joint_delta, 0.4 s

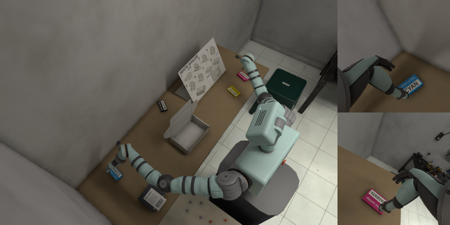R joints 31 38 29 73 24 -112 107, 465 -656 138, 21 -4 -98, -18 -98 0, 70, tips 12 -2 104, 18 81 105, 3 81 105. L joints 61 48 -39 46 54 -91 125, 648 502 139, 26 -2 -97, -9 -100 -1, 70, tips 12 2 105, 18 -80 106, 3 -81 106. Torso joints 285. Base. Camera 14 586 1542, 38 -35 -86, -74 -66 -6

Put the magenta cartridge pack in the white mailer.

R570406649526325543360500t500500500i500500500m500500500 L450454703552375437461500t500500500i500500500m500500500 T463 B500500500
